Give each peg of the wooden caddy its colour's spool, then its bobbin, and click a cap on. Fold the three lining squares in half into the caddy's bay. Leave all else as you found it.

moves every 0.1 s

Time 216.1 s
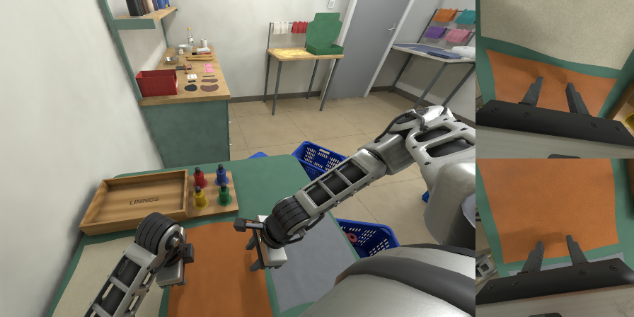C542 R509634297467594494484500599044e586546321 L463635289500600500485500599046e435600226 E472542

E541519
E572533
E590542
E586540
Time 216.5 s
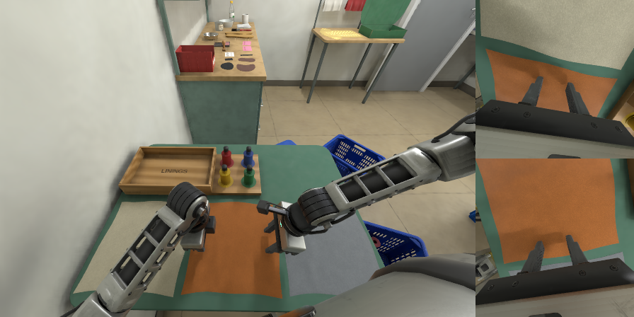C548 R525632294466594503508500600044e605544299 L478633298500600500508500600046e436598243 E486548

E561528
hold
hold
hold
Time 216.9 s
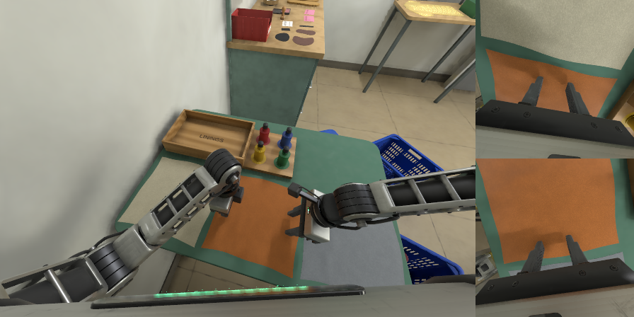C554 R537630289468594509529500596044e617542277 L492631303500600500529500596046e439596258 E498554

hold
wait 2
R500503500 L500503500
R500506500 L500506500
R500507500e500507497 L500507500e495499503
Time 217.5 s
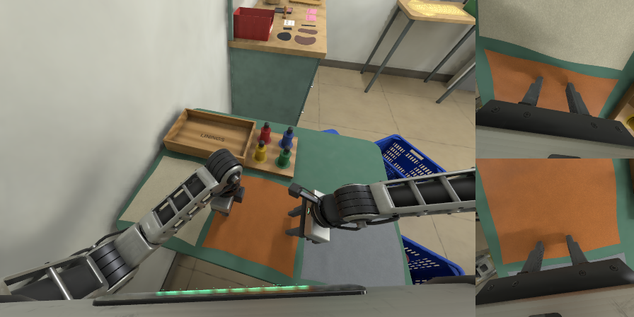C554 R537632289468594509529500596044e617543277 L493633303500600500529500596046e439596258 E498554

R500505500e501507496 L500505500e493498505
R501503500 L500503500
L500501500
R500500500
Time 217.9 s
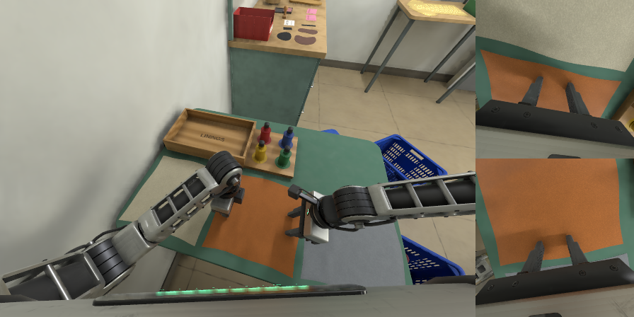C554 R538633289468594510529500596044e617545276 L493634303500600500529500596046e438596259 E498554

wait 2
R499501500 L500501500
L500502500
R500501500 L500502500
R500502501 L500502500500500500497
